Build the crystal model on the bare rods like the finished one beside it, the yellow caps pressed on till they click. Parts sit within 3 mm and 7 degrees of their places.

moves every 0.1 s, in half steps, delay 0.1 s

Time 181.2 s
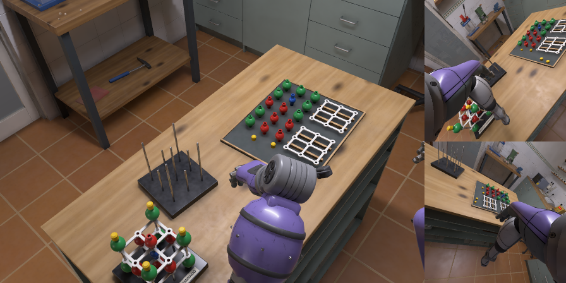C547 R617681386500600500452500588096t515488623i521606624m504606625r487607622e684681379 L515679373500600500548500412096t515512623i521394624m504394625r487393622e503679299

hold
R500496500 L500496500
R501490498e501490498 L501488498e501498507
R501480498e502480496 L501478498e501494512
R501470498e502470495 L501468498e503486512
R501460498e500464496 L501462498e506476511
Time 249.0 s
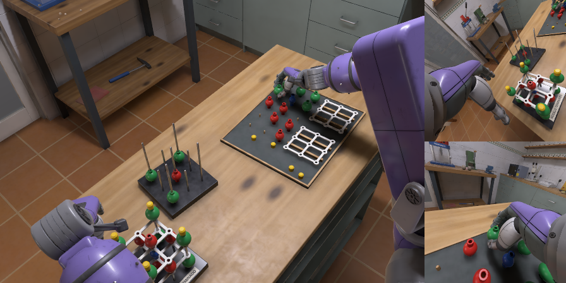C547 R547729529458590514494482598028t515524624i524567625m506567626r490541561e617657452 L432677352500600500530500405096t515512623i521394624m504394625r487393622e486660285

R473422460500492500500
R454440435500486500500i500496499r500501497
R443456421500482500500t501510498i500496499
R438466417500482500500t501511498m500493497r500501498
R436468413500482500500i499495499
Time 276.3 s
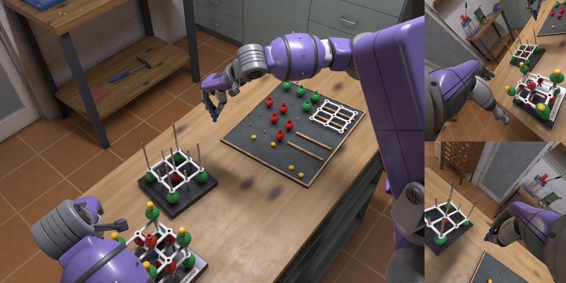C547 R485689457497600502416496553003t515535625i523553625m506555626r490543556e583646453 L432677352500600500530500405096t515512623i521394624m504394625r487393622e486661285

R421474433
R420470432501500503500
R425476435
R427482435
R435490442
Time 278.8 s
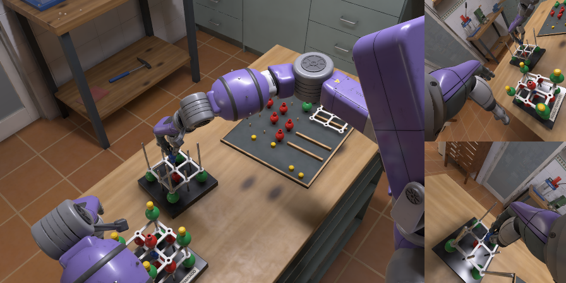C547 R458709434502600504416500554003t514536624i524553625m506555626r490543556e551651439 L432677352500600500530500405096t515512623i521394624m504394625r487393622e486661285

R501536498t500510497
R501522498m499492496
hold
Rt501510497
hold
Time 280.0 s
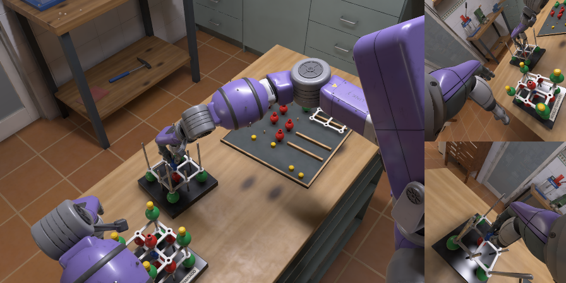C547 R458714434502600503416500554008t513534624i524555625m506558626r490543556e551654439 L432677352500600500530500405096t515512623i521394624m504394625r487393622e486661285

Rt501495500i500509500m500508499r500499505
Rt501497500m500505499r500497506
Ri500504500r500498507
Rt501500500
Rr500500503
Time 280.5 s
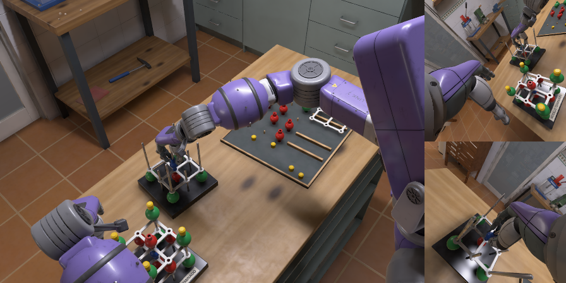C547 R458714434502600503416500554021t514529624i524564625m506565625r490540563e551654439 L432677352500600500530500405096t515512623i521394624m504394625r487393622e486661285

hold
Rr500500501
hold
R500496500t500498500i500502500m500502500
R500482500
R500464500
R500438500
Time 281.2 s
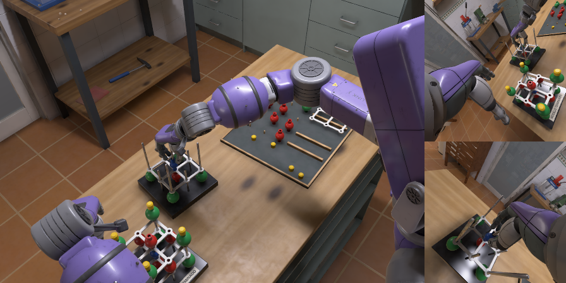C547 R458709434502600503416500554025t515527624i524567625m506567625r490540566e551652439 L432677352500600500530500405096t515512623i521394624m504394625r487393622e486661285

R502416501
R516408508e517456511
R538416518500498500500e538458523
R566450534e564476538
R583486545499498502500e586496546
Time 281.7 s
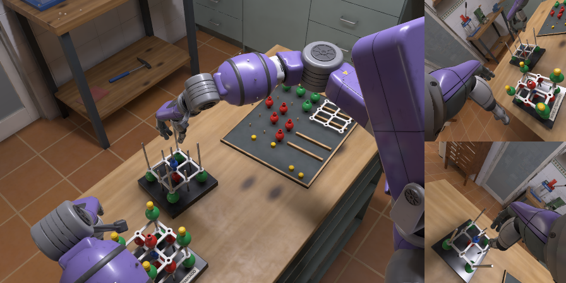C547 R466690437501600504415499553025t515527624i524567625m506567625r490540566e559643444 L432677352500600500530500405096t515512623i521394624m504394625r487393622e486661285

R590514548499496502500
R587520545
R585528541498496499500
R579530539
R576532539500498500500
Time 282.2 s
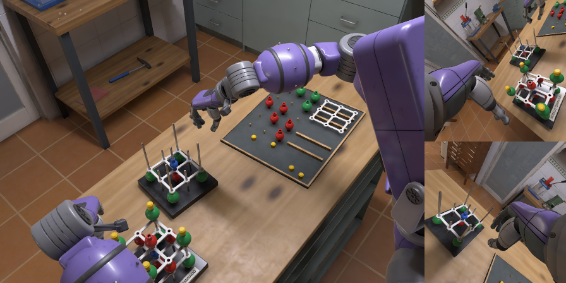C547 R489696449500600503414498551025t515527624i524567625m506567625r490540566e584648453 L432677352500600500530500405096t515512623i521394624m504394625r487393622e486661285

R575532539499498502500
R575534539499496502500
R576534539
R576532539500498500500
R576532539498498499500
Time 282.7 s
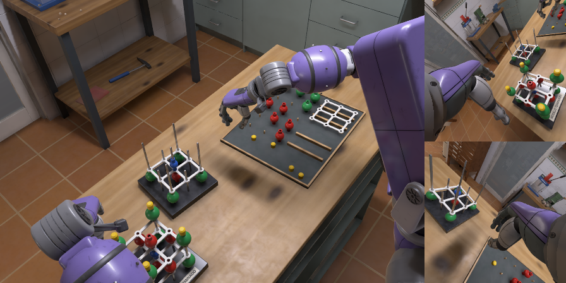C547 R509705459498600503413497549025t515527624i524567625m506567625r490540566e606652454 L432677352500600500530500405096t515512623i521394624m504394625r487393622e486661285

R577534538497496501500
R577534538
R577532538500498500500
R575532539500496500500
R576534539e565508476
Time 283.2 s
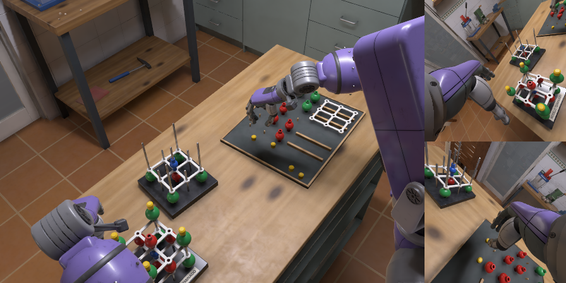C547 R529713469497600502411497546025t515527624i524567625m506567625r490540566e626654450 L432677352500600500530500405096t515512623i521394624m504394625r487393622e486661285

R571530537499498502500e558510477
R558524528
R537514520
R520512510
hold
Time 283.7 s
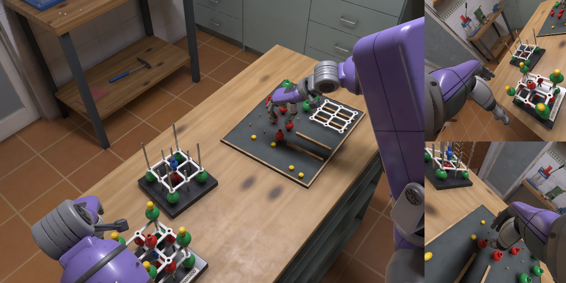C547 R542719476496600502411496545025t515527624i524567625m506567625r490540566e636655445 L432677352500600500530500405096t515512623i521394624m504394625r487393622e486661285

R500500500
hold
R500502500500498500500
R500512500
R500526500
R500542500502500501500
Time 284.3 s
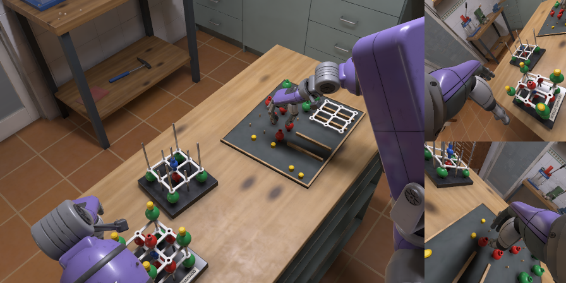C547 R542721476496600502411496544025t515527624i524567625m506567625r490540566e635655445 L432677352500600500530500405096t515512623i521394624m504394625r487393622e486661285

R502552501
R503546499
R501532498
R500518500
hold
